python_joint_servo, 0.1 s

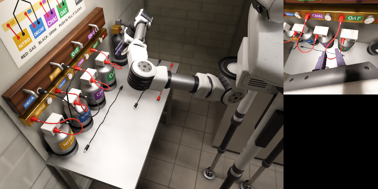R joints -28 106 82 105 -68 -100 -97, 794 -156 341, 58 25 -77, 39 -92 0, 28. Torso joints 648. Base. Camera 356 671 987, 25 -64 -73, -95 -32 -4
arm.servo_j([-0.496, 1.845, 1.426, 1.838, -1.189, -1.749, -1.692])
arm.gripper.move(0.028)
torso.move(0.648)
base.move(0.000, 0.000, 0.000)

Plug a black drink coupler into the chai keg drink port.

arm.servo_j([-0.477, 1.882, 1.469, 1.920, -1.290, -1.846, -1.952])
torso.move(0.647)
